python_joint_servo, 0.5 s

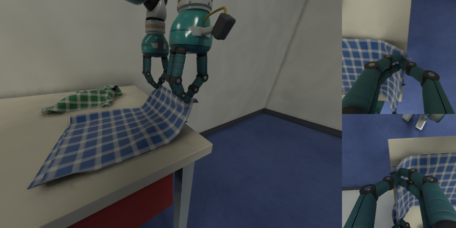R joints 124 48 -94 106 -77 72 141, 448 -37 899, 0 2 -100, -50 87 2, 0, tips 0 -5 143, 12 7 145, -12 3 144. L joints 116 35 -87 63 -81 84 -8, 610 52 894, 2 4 -100, 49 -87 -2, 0, tips 0 10 145, 12 -3 147, -12 -3 146. Torso joints 414. Base. Head 0 26. Camera 192 0 975, 90 0 -44, 0 -100 0
right.servo_j([2.159, 0.844, -1.638, 1.858, -1.337, 1.262, 2.459])
right.gripper.move(0.000)
right.move_thumb(0.000, -0.005, 0.143)
right.move_index(0.012, 0.007, 0.145)
right.move_middle(-0.012, 0.003, 0.144)
left.servo_j([2.028, 0.607, -1.518, 1.093, -1.408, 1.467, -0.148])
left.gripper.move(0.000)
left.move_thumb(0.000, 0.010, 0.145)
left.move_index(0.012, -0.003, 0.147)
left.move_middle(-0.012, -0.003, 0.146)
torso.move(0.414)
base.move(0.000, 0.000, 0.000)
head.move(0.000, 0.451)

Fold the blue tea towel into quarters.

right.servo_j([2.293, 0.658, -1.622, 1.829, -1.306, 1.380, 2.634])
right.move_thumb(0.000, -0.001, 0.141)
right.move_index(0.012, 0.002, 0.143)
left.servo_j([2.014, 0.914, -1.451, 1.468, -1.400, 1.380, -0.073])
left.move_thumb(0.000, -0.001, 0.141)
left.move_index(0.012, 0.006, 0.143)
left.move_middle(-0.012, 0.004, 0.143)
